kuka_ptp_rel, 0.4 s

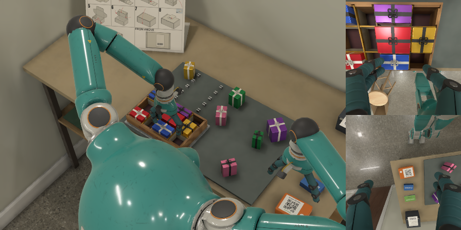R joints 91 88 -60 133 113 -93 -22, 300 -251 280, 0 0 -100, 0 100 0, 126, tips 0 -75 146, 12 74 147, -12 74 147. L joints 105 83 -116 135 -95 59 -17, 306 274 100, 0 1 -100, 5 -100 -1, 82, tips 0 51 145, 12 -49 147, -12 -49 147. Torso joints 487. Base. Camera -485 -653 1620, 42 48 -77, 70 -72 -6

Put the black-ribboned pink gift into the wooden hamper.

R: PTP_REL {A1 -0.02, A2 -0.10, A3 -0.08, A4 0.11, A5 -0.02, A6 0.04, A7 0.17}
L: PTP_REL {A1 1.40, A2 -16.20, A3 4.73, A4 -3.05, A5 2.47, A6 -0.15, A7 1.25}
L: GRIP(84.0)
L: SET_thumb({thumb_x 0.0, thumb_y -0.9, thumb_z 0.0})
